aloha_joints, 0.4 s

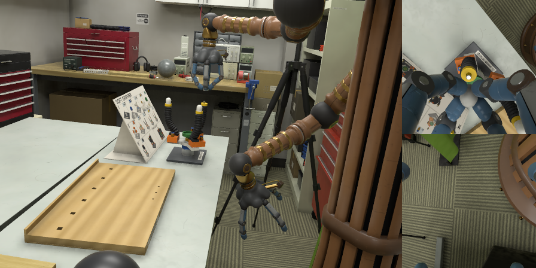R joints 4 36 -106 79 35 -103 -6, 361 16 620, 5 -52 -85, -13 84 -52, 195, tips 0 -110 179, 109 0 179, 0 109 179, -109 0 179. L joints -49 83 86 72 -82 -91 33, 803 48 1056, -1 1 -100, -58 -82 0, 19, tips 0 18 174, 18 2 175, 0 -20 176, -19 1 174. Torso joints 413. Base. Camera -601 907 1311, 82 -50 -28, -50 -86 7
[-0.863, 1.447, 1.505, 1.252, -1.437, -1.594, 0.573, 0.10, 0.000, 0.018, 0.174, 0.018, 0.002, 0.175, 0.000, -0.020, 0.176, -0.019, 0.001, 0.174, 0.078, 0.625, -1.850, 1.386, 0.602, -1.804, -0.104, 1.00, 0.000, -0.110, 0.179, 0.109, 0.000, 0.179, 0.000, 0.109, 0.179, -0.109, 0.000, 0.179, 0.413, 0.000, 0.000, 0.000]

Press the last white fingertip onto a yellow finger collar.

[-0.865, 1.436, 1.510, 1.259, -1.422, -1.584, 0.566, 0.02, 0.000, 0.004, 0.165, -0.004, 0.007, 0.161, 0.000, -0.016, 0.174, 0.004, 0.006, 0.159, 0.078, 0.625, -1.850, 1.387, 0.602, -1.804, -0.104, 1.00, 0.000, -0.110, 0.179, 0.109, 0.000, 0.179, 0.000, 0.109, 0.179, -0.109, 0.000, 0.179, 0.413, 0.000, 0.000, 0.000]
